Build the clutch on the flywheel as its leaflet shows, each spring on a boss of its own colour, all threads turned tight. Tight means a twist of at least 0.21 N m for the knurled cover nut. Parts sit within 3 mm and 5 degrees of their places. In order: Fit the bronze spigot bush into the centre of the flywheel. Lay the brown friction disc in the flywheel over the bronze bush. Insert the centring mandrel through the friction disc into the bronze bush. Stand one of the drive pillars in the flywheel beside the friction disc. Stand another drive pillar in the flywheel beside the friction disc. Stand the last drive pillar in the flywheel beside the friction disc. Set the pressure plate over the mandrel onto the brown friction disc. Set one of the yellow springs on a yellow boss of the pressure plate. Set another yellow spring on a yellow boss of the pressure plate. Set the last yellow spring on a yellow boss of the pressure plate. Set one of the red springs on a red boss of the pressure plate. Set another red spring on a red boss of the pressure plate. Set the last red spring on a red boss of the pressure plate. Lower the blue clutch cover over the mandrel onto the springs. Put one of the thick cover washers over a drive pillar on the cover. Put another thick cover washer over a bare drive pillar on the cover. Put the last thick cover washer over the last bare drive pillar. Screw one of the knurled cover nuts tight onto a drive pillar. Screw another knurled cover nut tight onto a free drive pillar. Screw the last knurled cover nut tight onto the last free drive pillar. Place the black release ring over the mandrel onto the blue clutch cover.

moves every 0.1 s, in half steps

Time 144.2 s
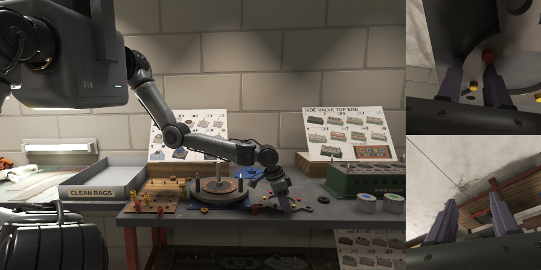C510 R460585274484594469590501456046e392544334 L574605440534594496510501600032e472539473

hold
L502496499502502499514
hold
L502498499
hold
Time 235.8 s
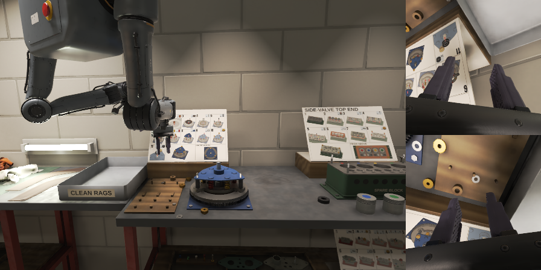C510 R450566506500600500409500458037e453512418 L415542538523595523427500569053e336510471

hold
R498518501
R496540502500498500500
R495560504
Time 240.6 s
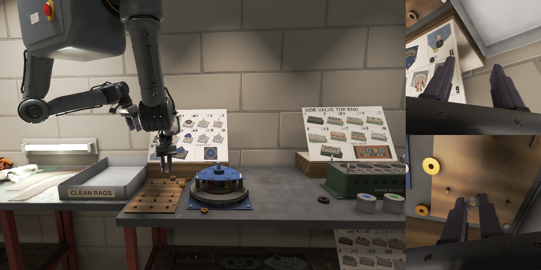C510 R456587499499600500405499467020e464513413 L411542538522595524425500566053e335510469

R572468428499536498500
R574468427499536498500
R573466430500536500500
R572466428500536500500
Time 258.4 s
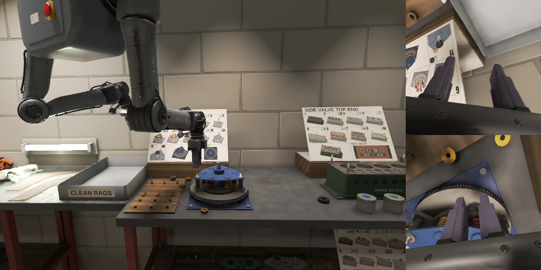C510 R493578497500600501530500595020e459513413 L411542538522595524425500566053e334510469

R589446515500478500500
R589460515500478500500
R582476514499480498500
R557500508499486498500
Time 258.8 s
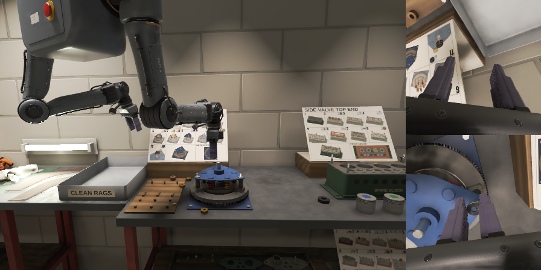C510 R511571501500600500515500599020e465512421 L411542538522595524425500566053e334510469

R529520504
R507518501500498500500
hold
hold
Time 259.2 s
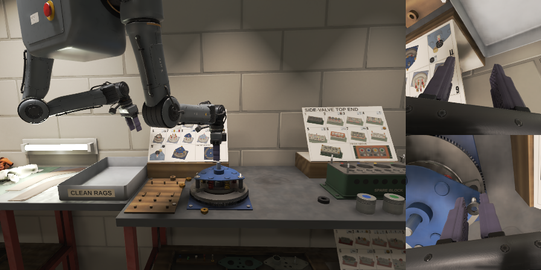C510 R513574501500600500513500599020e467511423 L411542538522595524425500566053e334510469

R500510500
R500520500501500497500
R500522500
R501522497
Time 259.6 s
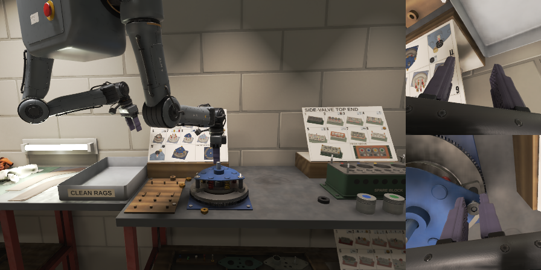C510 R513578501501600500513499599020e467511423 L411542538522595524425500566053e334510469

R500520500
R500516500
R500508500
hold
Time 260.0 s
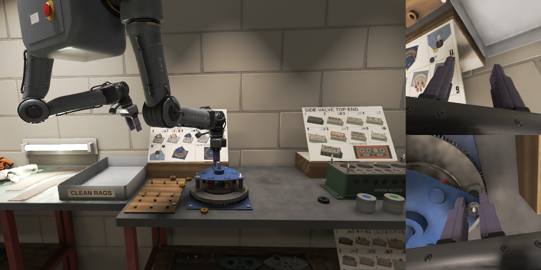C510 R513581501501600500513499599020e467511424 L411542538522595524425500566053e334510469

hold
R500502500500500500510
hold
hold
hold
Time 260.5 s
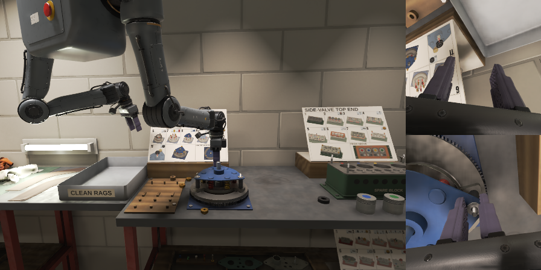C510 R513581501501600500513499599021e467511424 L411542538522595524425500566053e334510469

hold
hold
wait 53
R500478500
R499452498
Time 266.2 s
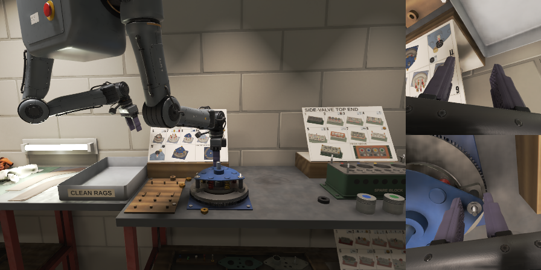C510 R513579501501600501513499599030e467511423 L411542538522595524425500566053e334510469

R498428492500496500500
R493420477500490500513
R486446447500476500500
R480480416498462501500
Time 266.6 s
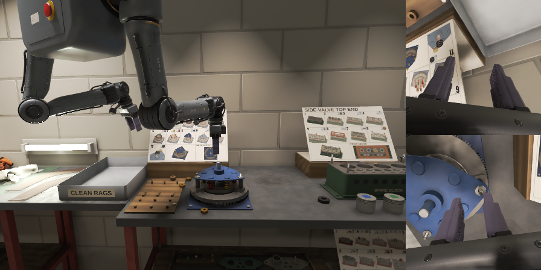C510 R512564495501600501504499600030e464513417 L411542539522595524425500566053e334510469

R475506399498456501500
R475518399498456501500
R475524401498456501500
R476524403500456500500
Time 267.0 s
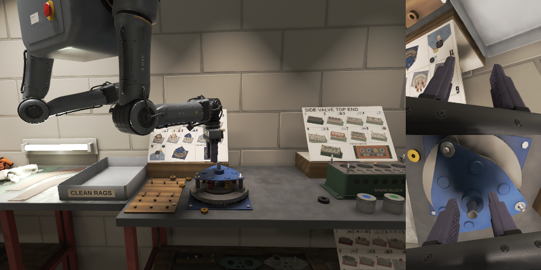C510 R506567473501600501470499595043e451512401 L411542538522595524425500566053e334510469

R475522401498456501500
R475524401498456501500
R477528405500456500500
R477532409500460500500
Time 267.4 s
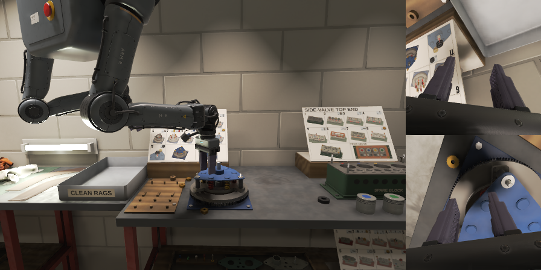C510 R501572451500600501440499580043e436508389 L411542538522595524425500566053e334510469

R483544431498470501500
R491556458500480500500e508492465
R497564479500490500500e532498465
R499566489500496500500e538502473
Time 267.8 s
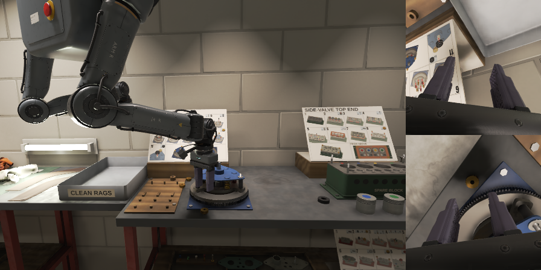C510 R498584440500600500427500569043e435505382 L411542538522595524425500566053e335510469

R499566498e536504483
R501564502e535506490
R501554502e530506497
R500538500e520504500
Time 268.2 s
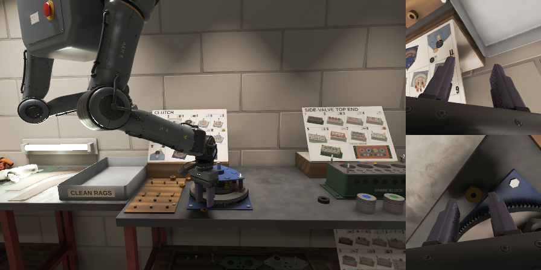C510 R498598440500600500427500568043e443506380 L411542538522595524425500566053e334510469

R498520501e509502500
Re503500501
hold
hold
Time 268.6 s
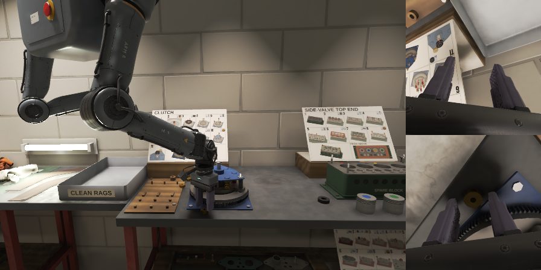C510 R498601440500600501427499568043e444506380 L411542538522595524425500566053e335510469

R499508498497500499500
R499518498
R500518500
R498514501
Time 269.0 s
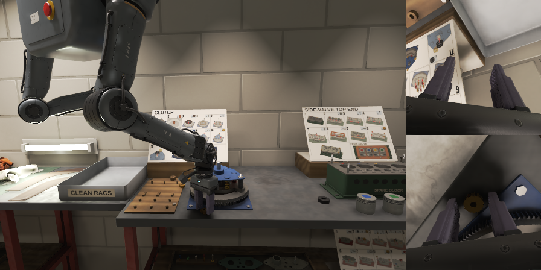C510 R498604440500600499427501568043e446507380 L411542538522595524425500566053e335510469

hold
hold
R502500499500500500460
R500502500500500500460
R500502500500500500460
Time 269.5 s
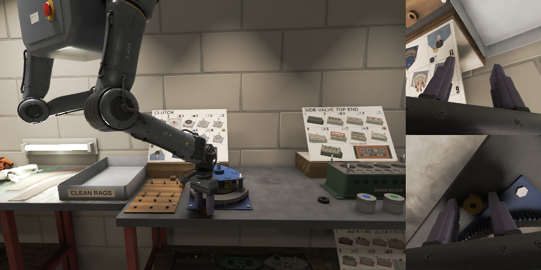C510 R498605440500600500427501568043e447507380 L411542538522595524425500566053e335510469

hold
R500500500500500500469
hold
hold
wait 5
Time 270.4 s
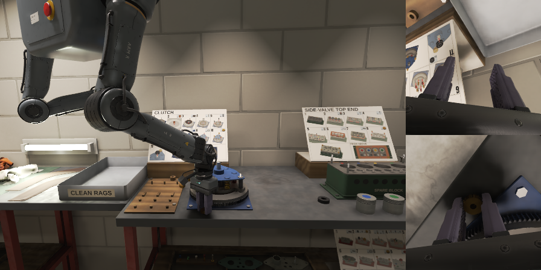C510 R498605440500600500427501568026e447507380 L411542538522595524425500566053e335510469

R500476500
R499450503
R495428513
R493412528
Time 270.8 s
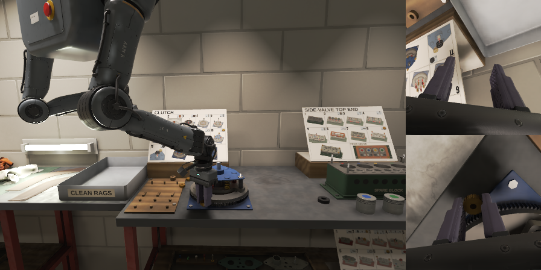C510 R498595441500600500427500568026e442506379 L411542538522595524425500566053e335510469

R489410543
R485414553
R483416563
R482424566
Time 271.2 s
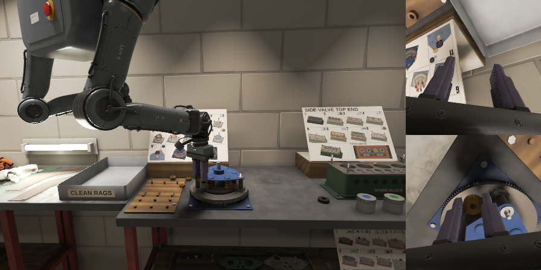C510 R495575452501600500427501568026e438506384 L411542538522595524425500566053e335510469

R484448565
R485478558
R490508536
R497526512
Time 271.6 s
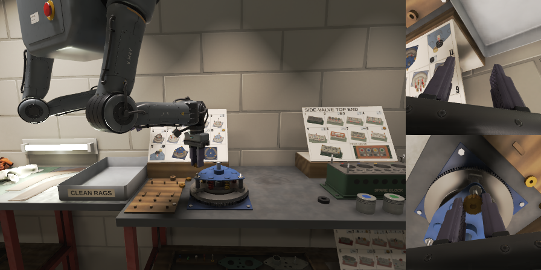C510 R492569464501600499427501568026e444509388 L411542538522595524425500566053e334510469

R499520503
R500506500
hold
hold
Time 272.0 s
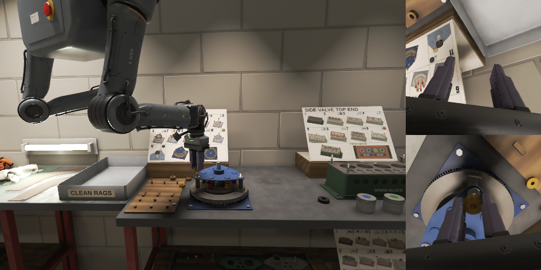C510 R491572464500600500427501568026e445509388 L411542538522595524425500566053e334510469

R501508502
R501518502503500501500
R501520502
R500518500
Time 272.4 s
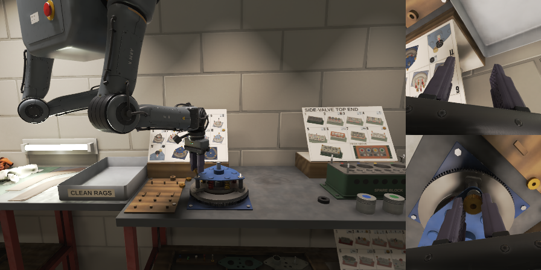C510 R491575464500600501427499568026e445509388 L411542538522595524425500566053e335510469

R500514500
R500512500
hold
hold
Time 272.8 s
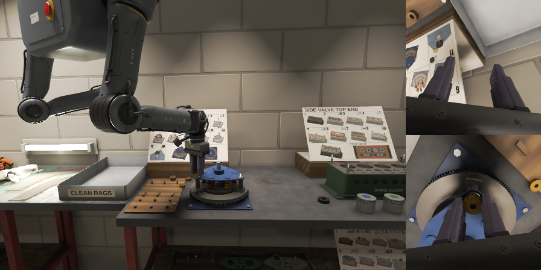C510 R492577464500600501427500568026e446509388 L411542538522595524425500566053e335510469

R500502500498540501500
R500502500498582501500
R498502501500596500500
R498502501500598500500
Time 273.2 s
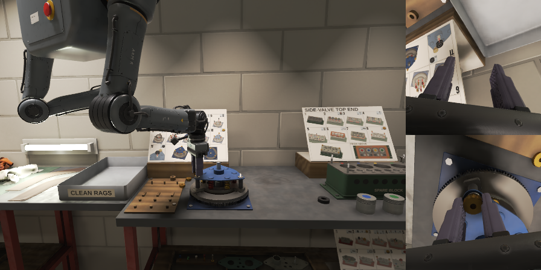C510 R492577464500600500467500594026e446509387 L411542538522595524425500566053e335510469

R498502501500598500500
R498502501500598500500
R498502501500598500500
R498502501500598500500
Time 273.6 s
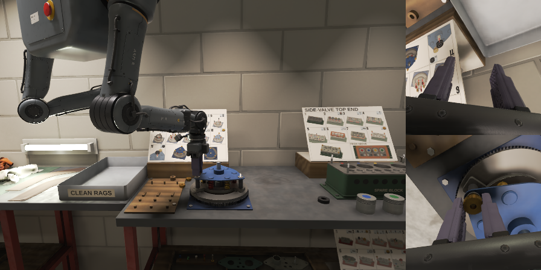C510 R492577464500600500540500592026e446509388 L411542538522595524425500566053e335510469

R499502503500598500500
R499502503500600500500
R499502503500598500500
R499502503500598500500
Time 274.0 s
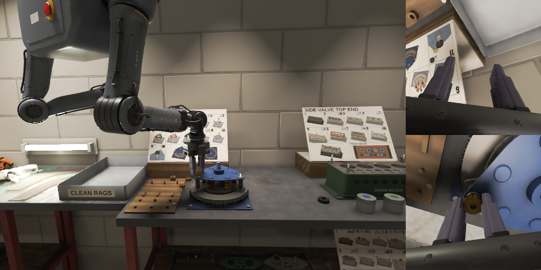C510 R492577464500600500591500540026e448510390 L411542538522595524425500566053e335510469

R499502503501598502500
R499502503500598500500
R499502503500598500500e500504518
R499502503502592499510
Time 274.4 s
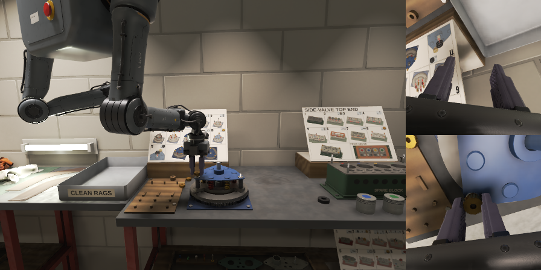C510 R491577464500600500595500468026e449511394 L411542538522595524425500566053e335510469

R501502502500560500500
R501502502501524502500
hold
R499502503502502499500
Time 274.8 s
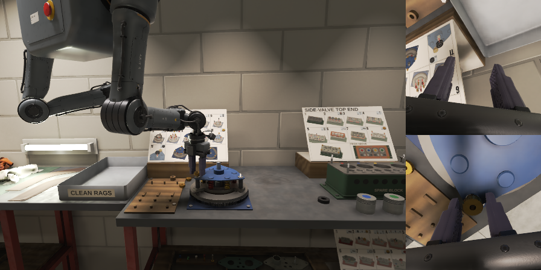C510 R492578464499600500583501444036e448511396 L411542538522595524425500566053e335510469

R498500501
hold
hold
hold
hold
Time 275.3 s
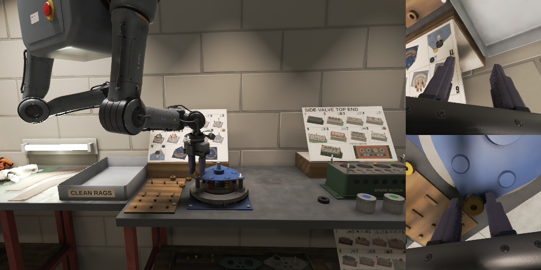C510 R491578464500600501582500443036e447511396 L411542538522595524425500566053e335510469

R500500500500458500500
R500500500500414500500
R502500499500400500500
R500500500500400500500
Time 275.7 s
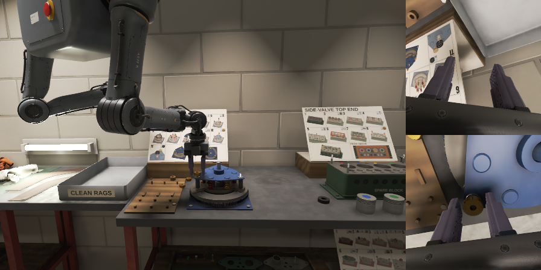C510 R492578464500600500600500501036e447511393 L411542538522595524425500566053e335510469

R498500501500400500500
R500500500500400500500
R502500499500400500500
R500498500502400499500
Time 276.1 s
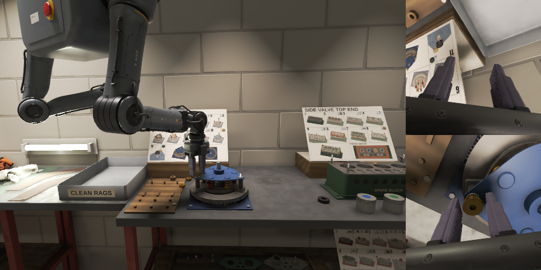C510 R492578464500600500570500571036e447510389 L411542538522595524425500566053e335510469

R498500501503400501500
R498500501500400500500
R500500500500400500500
R502500499500400500500
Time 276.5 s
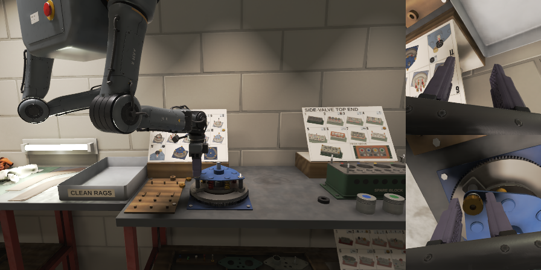C510 R491578464500600500500500600036e446509387 L411542538522595524425500566053e335510469

R500500500500402500500
R500500500500400500500
R500500500500400500500
R501500502500400500500
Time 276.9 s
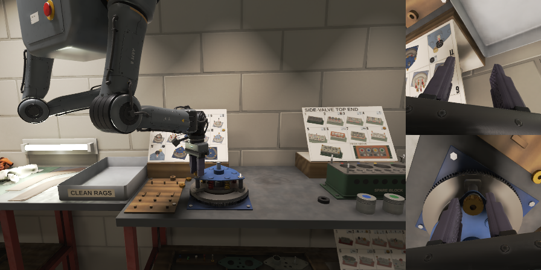C510 R491578464500600500430500572036e446509387 L411542538522595524425500566053e335510469

R501500502500400500500
R500500500500400500500
R500500500500400500500
R500500500500400500500
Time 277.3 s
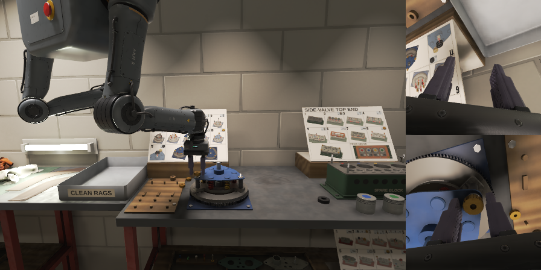C510 R491578464500600500400500502036e448510389 L411542538522595524425500566053e335510469

R500500500500400500500
R500500500498400501500
R500500500498400501500e516508525
R500500500500408500464
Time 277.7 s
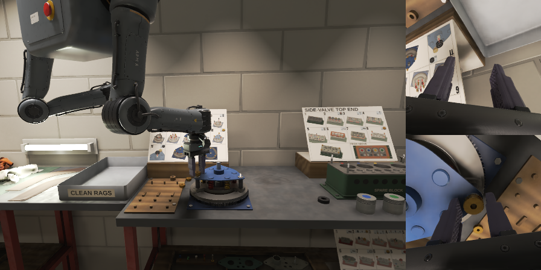C510 R491578465500600500427500432036e451511392 L411542538522595524425500566053e334510469

R502500499500442500500
R499502498500478500500
hold
hold
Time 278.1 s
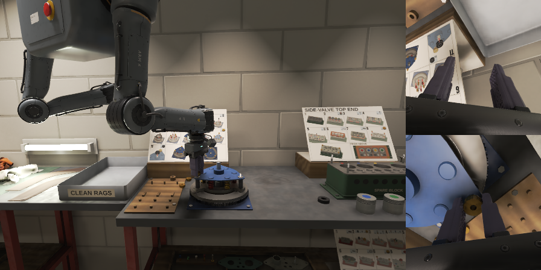C510 R491578464500600500440500420026e453511393 L411542538522595524425500566053e334510469

hold
hold
hold
R501500502501544502500
R501500502501586502500
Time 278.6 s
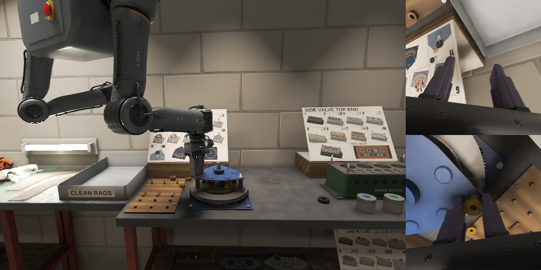C510 R491578464500600500423500436026e452511392 L411542538522595524425500566053e334510469

R501500502500598500500
R501500502500600500500
R501500502501600502500
R501500502501600502500
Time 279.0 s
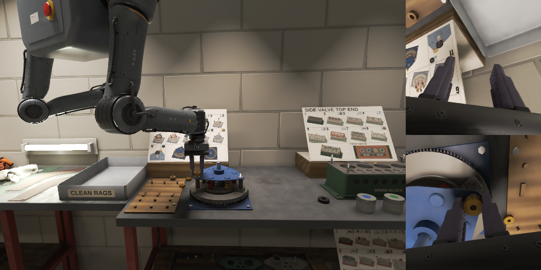C510 R491578464500600500400500508026e448510390 L410542538522595524425500566053e334510469

R501500502500600500500
R501500502500600500500
R501500502501600502500
R501500502500600500500
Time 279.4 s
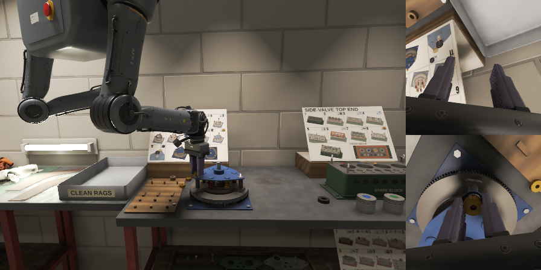C510 R491578464500600500434500575026e446509388 L410542538522595524425500566053e334510469

R501500502500600500500
R501498502500600500500
R501498502500600500500
R501498502500600500500
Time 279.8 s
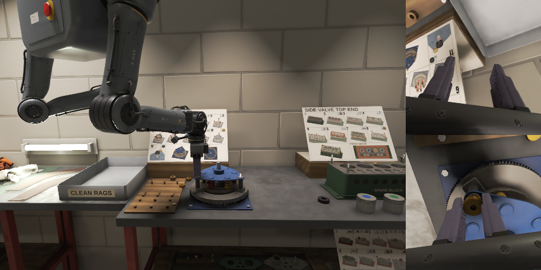C510 R491578464500600500506500600026e446509387 L411542538522595524425500566053e334510469

R501498502500600500500
R501498502500600500500
R501498502500600500500
R501498502500600500500
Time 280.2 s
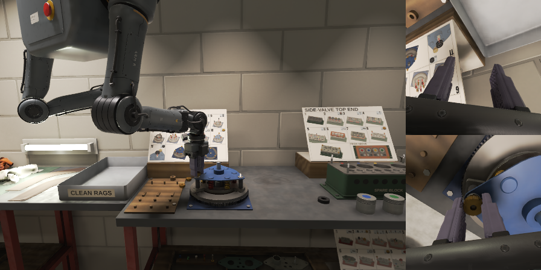C510 R491578464500600500574500567026e447510389 L411542538522595524425500566053e334510469

R501498502500600500500
R501498502500600500500
R501498502500598500500
R501498502500600500500e502504513
